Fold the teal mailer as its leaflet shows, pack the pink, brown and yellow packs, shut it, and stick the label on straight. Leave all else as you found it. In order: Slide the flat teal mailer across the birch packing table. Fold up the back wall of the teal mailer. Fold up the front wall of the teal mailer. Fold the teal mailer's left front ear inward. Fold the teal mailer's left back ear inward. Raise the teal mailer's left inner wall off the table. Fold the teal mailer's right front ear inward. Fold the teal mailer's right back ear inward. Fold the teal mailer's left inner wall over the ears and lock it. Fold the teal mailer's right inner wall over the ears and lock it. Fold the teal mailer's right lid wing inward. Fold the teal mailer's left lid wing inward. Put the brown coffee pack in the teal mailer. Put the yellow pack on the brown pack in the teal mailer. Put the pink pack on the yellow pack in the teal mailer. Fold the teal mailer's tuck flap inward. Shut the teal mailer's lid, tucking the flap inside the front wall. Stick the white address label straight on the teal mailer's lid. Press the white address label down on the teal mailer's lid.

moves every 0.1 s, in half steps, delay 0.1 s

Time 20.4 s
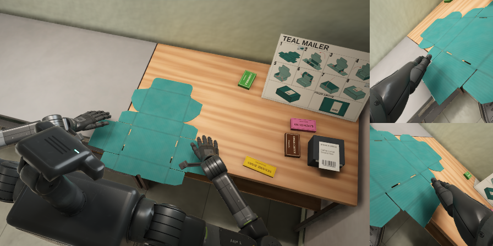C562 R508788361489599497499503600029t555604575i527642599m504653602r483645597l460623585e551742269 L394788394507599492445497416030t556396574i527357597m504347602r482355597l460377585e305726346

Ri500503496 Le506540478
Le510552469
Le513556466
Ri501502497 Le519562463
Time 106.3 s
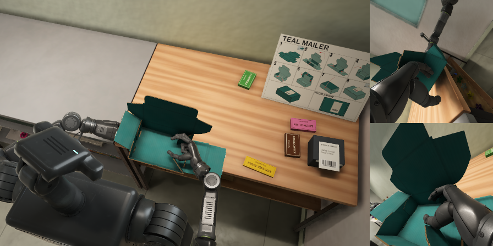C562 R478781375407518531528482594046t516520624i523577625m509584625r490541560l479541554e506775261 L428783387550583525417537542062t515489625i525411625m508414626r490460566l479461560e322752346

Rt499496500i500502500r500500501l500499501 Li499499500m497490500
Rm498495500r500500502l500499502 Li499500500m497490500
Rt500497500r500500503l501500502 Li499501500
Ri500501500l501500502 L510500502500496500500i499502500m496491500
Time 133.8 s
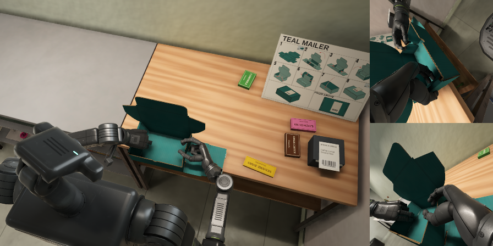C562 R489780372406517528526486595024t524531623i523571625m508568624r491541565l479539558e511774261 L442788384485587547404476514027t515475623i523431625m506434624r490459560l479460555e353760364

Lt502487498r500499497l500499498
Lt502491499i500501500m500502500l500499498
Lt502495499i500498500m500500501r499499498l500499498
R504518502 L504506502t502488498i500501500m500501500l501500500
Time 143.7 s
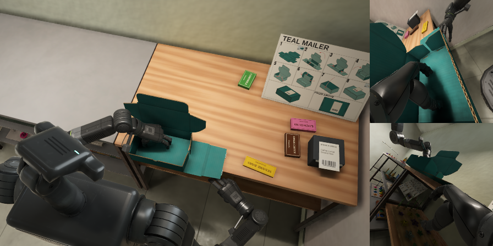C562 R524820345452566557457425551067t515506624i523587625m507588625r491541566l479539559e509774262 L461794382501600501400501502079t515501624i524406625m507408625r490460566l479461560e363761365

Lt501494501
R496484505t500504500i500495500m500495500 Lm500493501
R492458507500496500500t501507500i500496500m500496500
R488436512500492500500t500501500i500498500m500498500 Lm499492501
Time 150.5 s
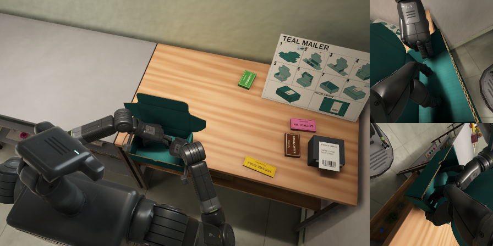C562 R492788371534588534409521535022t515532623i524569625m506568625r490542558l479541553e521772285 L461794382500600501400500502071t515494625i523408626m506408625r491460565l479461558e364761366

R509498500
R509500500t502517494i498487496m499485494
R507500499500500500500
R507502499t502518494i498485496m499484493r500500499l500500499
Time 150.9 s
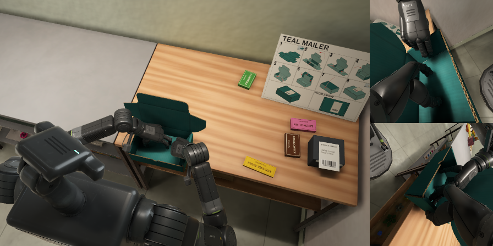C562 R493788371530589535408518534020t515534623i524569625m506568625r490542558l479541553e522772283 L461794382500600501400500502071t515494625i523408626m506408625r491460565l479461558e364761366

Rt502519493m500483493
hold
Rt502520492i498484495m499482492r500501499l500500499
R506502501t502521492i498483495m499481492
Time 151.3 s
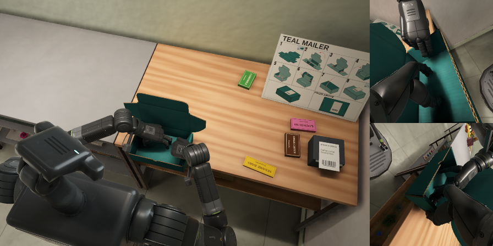C562 R493788371530588536408518534019t515534623i524569625m507568625r490542557l478541552e522772282 L461794382500600501400500502071t515494625i523408626m506408625r491460565l479461558e364761366

hold
hold
Rt503520492i498486496m499483493r500500499
Rt502515495i499490497m499487495 L491526500
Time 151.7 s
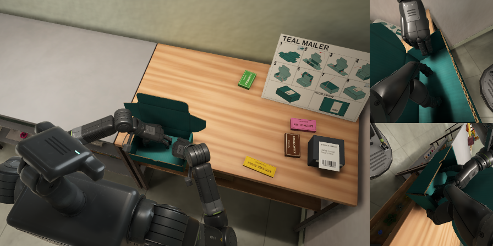C562 R494788371531588535408519534006t515540621i523560624m506560623r490543557l478541551e522771282 L461794382500600501400500502071t515495625i523408626m506408625r491460565l479461558e364761366

Rt502511497i500494499m499490496l500501499
R499498502500498504500i500495498
R500498500502492514500t502510497m500491496
R502498501504492520500t502513496i499493498m500489495
R502498501503494512500
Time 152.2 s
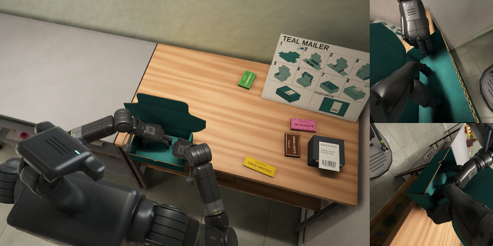C562 R494788370527589536407515532006t515539622i523560624m505560624r490543556l478542551e523771281 L461794382500600501400500502071t515495625i523408626m506408625r491460565l479461558e364761366

R499498502t502514495i499492498m500488494
Rt502512496i499493498
Ri499492498
R497500501499500502500t501511497i499493498
R502502501499496511500t501508497i499495498m499490495
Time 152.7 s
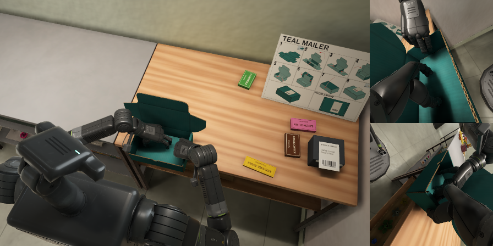C562 R494788370521590538405509530005t515539623i523559625m507559625r490543556l478542551e523771280 L461794382500600501400500502071t515495625i523408626m506408625r491460565l479461558e363761366

R504504502500490520500t501506498i499496498m499491496
R506510501501490522500t501505498i500497499m499492496
R504514502501492518500
R502520501i500496499
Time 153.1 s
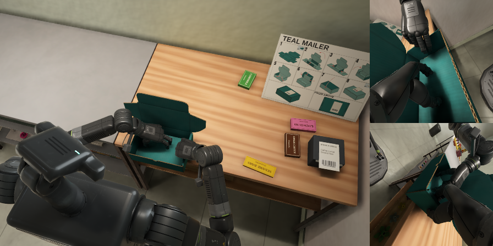C562 R494788370512591539403502526005t515539622i523559625m506559625r490543556l478542550e524770279 L461794382500600501400500502071t515495625i523408626m506408625r491460565l479461558e364761366

R502524501498498504500
R502532501
R502536501t502507499m500495499
R502536501t502506499i499497499
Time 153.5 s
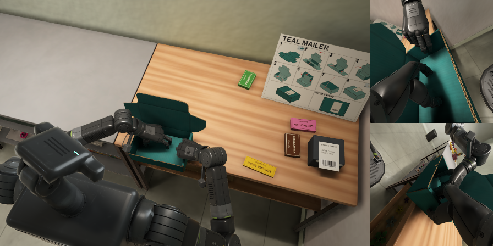C562 R494789370505591541403495524005t514539622i524559625m506559624r490543556l478542550e524770277 L461794382500600501400500502071t515494625i523408626m506408625r491460565l479461558e364761366

hold
R502536501
hold
hold
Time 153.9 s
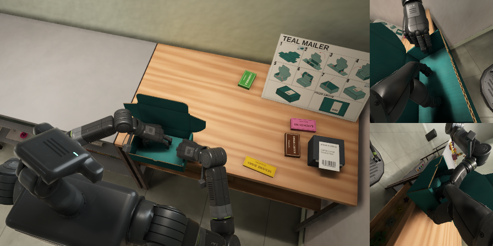C562 R494789371505591541403495524005t514539622i523559625m506559625r490543556l478542550e524770277 L461794382500600501400500502072t514494625i523408626m506408625r491460565l479461558e364761366

Rt502505499m500496498
Rt501502500i500499500m500498499
R502536501t500500501i500501500m500500501
Rt500501500i500500499m500500501
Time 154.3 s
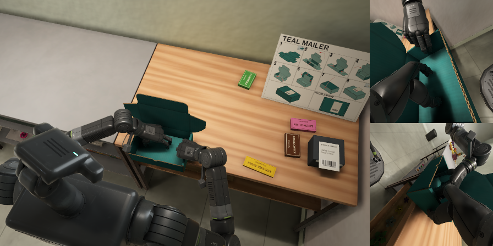C562 R494789371505591541403495524005t514539622i523559625m506559625r490544555l478542550e524770277 L461794382500600501400500502072t514494625i523408626m506408625r491460565l479461558e364761366

Rt500501500i500499500m500499500r500500501
R503534499m500500499r500500501
Re488506492
Rt500502499
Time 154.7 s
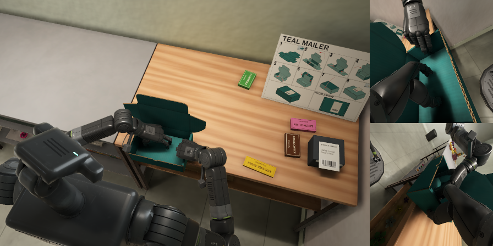C562 R494789371505591542403495524007t513537623i523559625m506559625r490544555l478542550e524770277 L461794382500600501400500502072t514494625i523408626m506408625r491460565l479461558e364761366

Rt501503499i500500499
R503532499t502495502i501502500m500497500r500496512l501497509 L492524503
R501524498493498501500t502494502m500496500 L492512503
R501514498495498502500t501495502i500503501m501500500 L492500503
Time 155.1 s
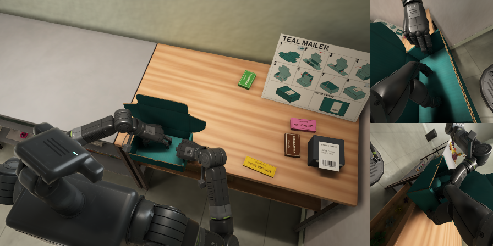C562 R494789371505591542403494524010t514535623i524560625m506559626r490541557l478540555e524770277 L461794382500600501400500502072t515494625i523408626m506408625r491460565l479461558e364761366

R499506497t501509497i499497499m500495497r499501507l501500502 L492488503
R500500500495500502500t502520493i498491497m499490494r499502502l501501498 L497478505
R515498507t503526489i498487495m499486492r500501499 L515480509t500502499r499500501l500500501
R531498514t502520491r500501497 L534488513
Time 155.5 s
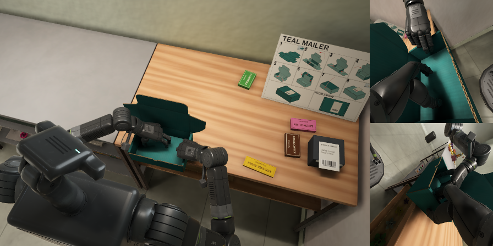C562 R494789370503591540403493523005t516539622i523559624m506559625r490540562l479540558e524770277 L460792383500600500400500501076t515498625i523407626m506407625r491460565l479461558e363760366

R544500520t502516493i499491497m499489494l500500498 L543496516r500500501
R545500521t502519492i499490497m499488494r500501497l500500498 L544498518t500501500
R545498521t502520491m499487494l500500498 L544500520
R544498520500502500500t502521491i498489496r500501498l501501498 L542500519
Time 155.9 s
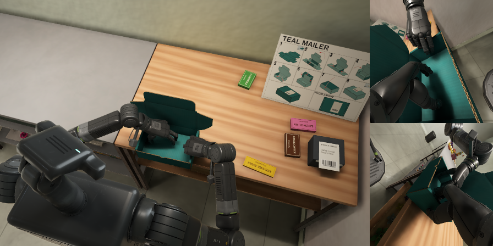C562 R502789374503592539403493523004t516539622i523558624m506558625r490541559l478540555e527768280 L468791386500600500400500502078t515500624i523407626m506407625r490460566l479461559e370759369

R544498520t501513495i499493497m499490496r500501498l500501498e508494517 L543500518500502500500
R544500520l500501498 L543500518
R544498520r499501499l500500498 L543498518
R544500520i498494498l500501498 L543500518
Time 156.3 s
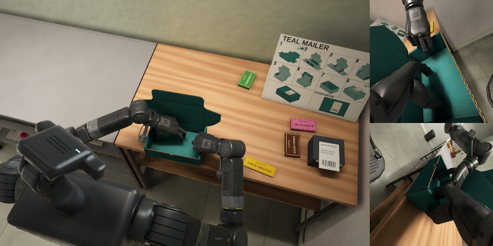C562 R511789378503592539403493524005t515539622i524558624m506558625r490542556l478541553e529767283 L477791390500600500400500503078t515500624i523407626m506407625r490460566l479461559e379757371

R544498520 L543498518501500498500
R542500519501502498500t502517494i498492498m499489495 L543498518
R542498519t503519492i499491497m499487494 L542498519
R543498518t503522490i499490496m499486493 L543500518
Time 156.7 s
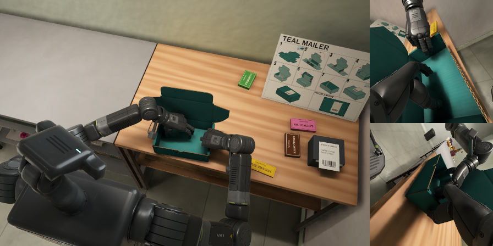C562 R519789381503592539403493524005t515539623i523558624m506559626r489543556l478542551e532765287 L485791393501600500400501503078t515500624i523407626m506407625r490460566l479461559e388755372

R546498519 L543498518
R544498520t503523490i498489496m500485493 L543498518500502500500
R542498519t502515495i499493498m500489495r500501499 L541498517e545472508
R538498518m500489495 L537498515e538468513
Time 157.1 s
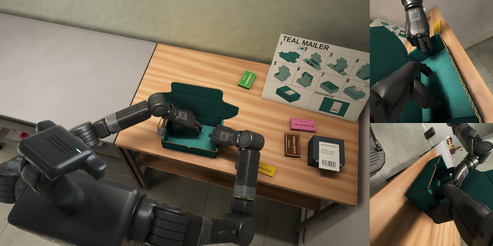C562 R528789386503592540403493524004t515539623i523558625m506558626r489543556l478542551e535762291 L494791397500600500400500503078t515500624i523407626m506407625r490460566l479461559e397751372

R524498511 L522498510e522478510
Rt503518493i498491497m500488494 L509498504
Rt502515494i499492497m500489495 L500498500501500498500
hold
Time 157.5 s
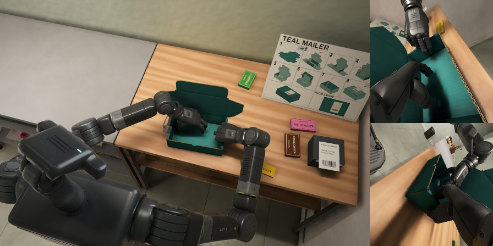C562 R533789388504592540403493524005t515539623i523558625m507558626r490543555l478542551e536761294 L498791399500600500400500504078t515500624i523407626m506407625r490460566l479461559e402747374

hold
R499500497i498493497
Rt502516494 L497498497
Rt502518492i498492496m498488494 L494498495
Rt503521491i498490496m498487493
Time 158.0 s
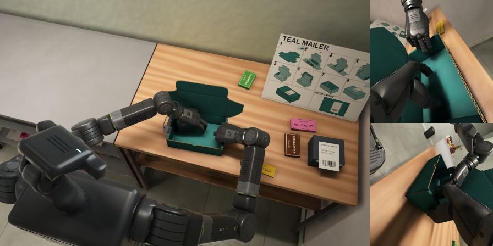C562 R533789388504592540403493524005t515539623i523558625m507558626r490543555l478542551e536761294 L499791398501600500400501504078t515500624i523407626m506407625r490460566l479461559e402747374

Rt504523490i498489496m498485493 L495498497
R498498499
hold
hold
R500496500500498500500t502514495i499493498m501491496 L498510499500494500500
